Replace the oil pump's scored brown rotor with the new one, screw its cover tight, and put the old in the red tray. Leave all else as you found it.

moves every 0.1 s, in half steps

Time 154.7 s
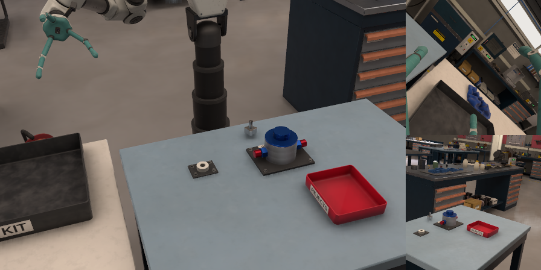C534 R397611523529507405409471470175t500404700i583548700m417548700e425629667

R503498499
R508502493502498501500t500506500i495497500m505497500
R514508485503496504500t500512500i490494500m510494500
R530520466506490510500t500512500i490494500m510494500
R546534442511482514500t500511500i491495500m509495500
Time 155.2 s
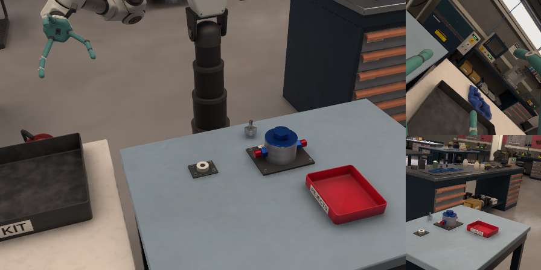C534 R399612521531509405410470468156t500416700i573542700m427542700e423629666

R564546422514474518500t500511500i490495500m510495500
R579556409517470519500t500511500i491495500m509495500
R590560406519470520500t500511500i491495500m509495500
R600558408521470517500t500511500i491494500m509494500
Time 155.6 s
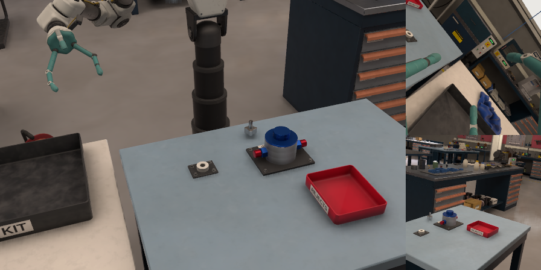C534 R408620510542518411418465455132t500428700i563537700m437537700e409629657

R608556414524472514500t500511500i491494500m509494500
R614552419525476512500t500511500i490494500m510494500
R620548425531480510500t500511500i490495500m510495500
R626542432533484509500t500511500i490495500m510495500
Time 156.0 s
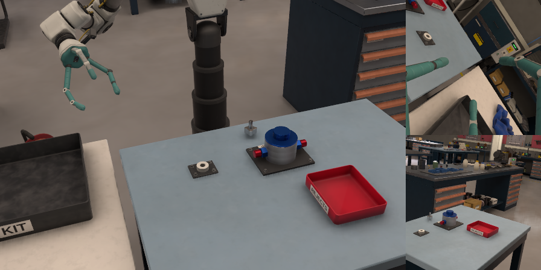C534 R428631496553534422429467437099t500445700i549528700m451528700e396629642

R631536439537486507500t500512500i490494500m510494500
R637534446539490507500t500512500i490494500m510494500e461516355
R641530452541496506500t500505500i490494500m510494500
R646524459545500508500t500505500i496497500m504497500
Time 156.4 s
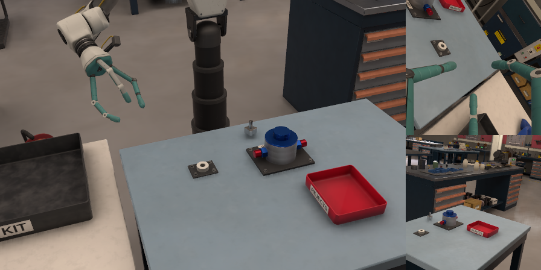C534 R446638488557548433435477428073t500459700i538522700m462522700e389631619

R648518464547506509500t500501500i499500500m501500500
R649514472548510512500t500513498i486492497m514492497
R650512479547514514500t500502500i498499500m503499500
R649510485546516515500t500510498i487492497m513492497e556496296
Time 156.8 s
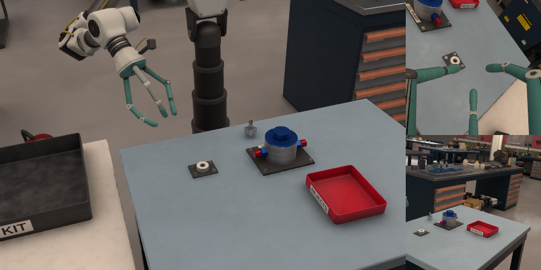C534 R470642483552566447434493426052t500467699i528516698m472516698e389632589

R647506489545518517500t500495501i506503501m494503501e589502301
R649502494544520519500i505503501
R649496498541520520500
R653494505541520522500e656484333
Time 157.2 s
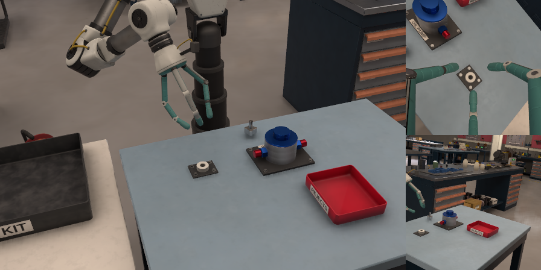C534 R492645482541582461426504433060t500463700i531518699m469518699e407633558

R654490507539520525500e649452337
R657488511537520529500e642422342
R656486513535516533500e642400353
R654486516535512533500e647386369
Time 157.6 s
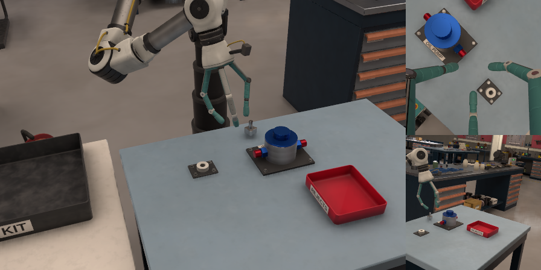C534 R515646484524594476419507442062t500463700i532519700m467519699e431624532

R649486518531506533500e645378388
R642484519530500530500e640372407
R618486517524496525500e615382431
R589486514518494518500e584400454
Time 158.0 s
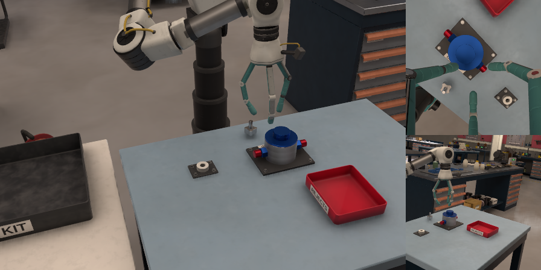C534 R537645488506600493416501446062t500463700i532519700m467519699e455605516

R555490511511494510500e549432472
hold
hold
hold
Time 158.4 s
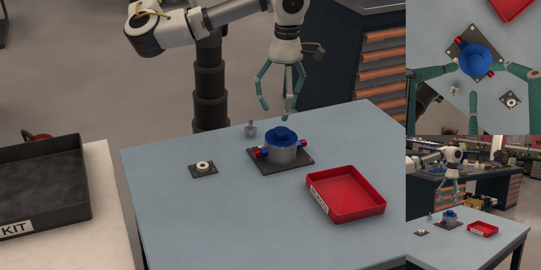C534 R546643489500600500418500443062t500463700i532519700m467519699e461596513

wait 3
R503498504
R502496505
hold
hold
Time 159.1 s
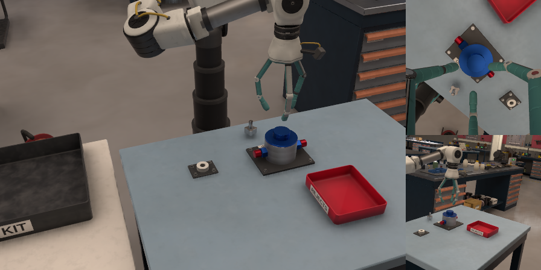C534 R546643490500600500418500443062t500463700i532519700m467519699e461596513

R503498504
hold
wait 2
R502508501e498496499
R504520497e495492497
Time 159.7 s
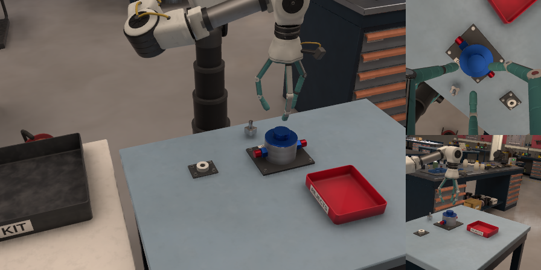C534 R546644490500600500418500443062t500463700i532519700m467519699e461596513

R506546492e493492497
R509566486e497504501
R506576487e500516504
R506572492500500500500
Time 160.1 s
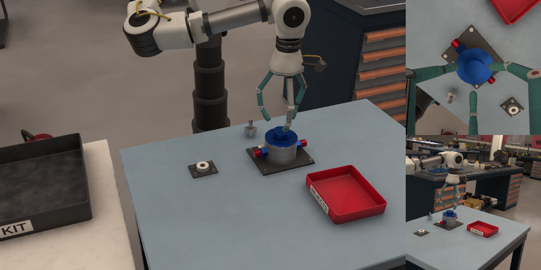C534 R547652488500600500418500443062t500463700i532519700m467519699e461596513

R504554497
R502538501
R501520503
hold
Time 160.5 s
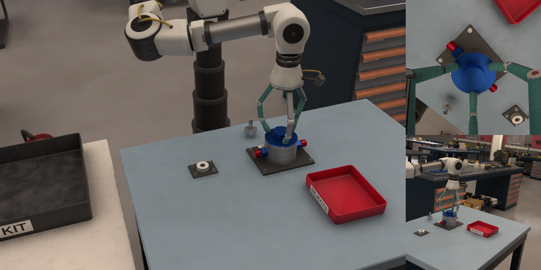C534 R548660487500600500418500443062t500463700i532519700m467519699e461599514

hold
hold
R501502503
R501504503
hold
